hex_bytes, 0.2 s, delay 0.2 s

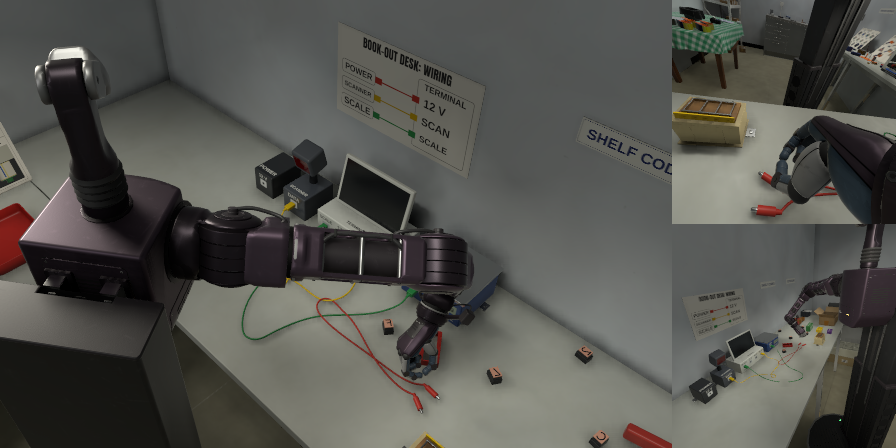R 184 1048 699, 25 90 -37, -92 11 -37, 0, tips 15 31 90, 16 45 91, 5 36 60, -8 34 53, -18 33 48. Base. Camera 1139, 1 68 74, 100 -1 0

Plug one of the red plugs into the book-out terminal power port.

73D80E8687518077FCD6E800800800800800800800800800800800800800800800800800800
